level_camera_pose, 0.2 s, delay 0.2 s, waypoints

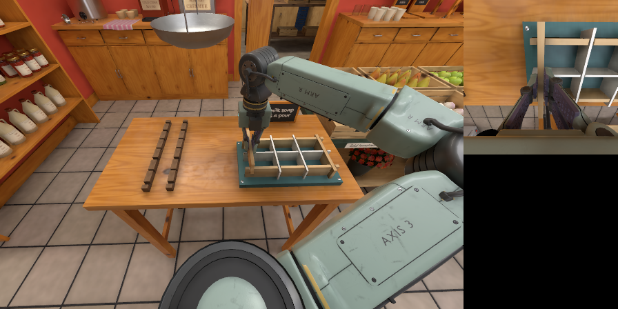R 60 399 399, 0 100 0, 100 0 3, 9. Base. Head 0 48. Camera 495, 0 74 67, 100 0 0
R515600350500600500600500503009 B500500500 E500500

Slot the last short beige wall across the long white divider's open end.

R515603349500600500600500503000
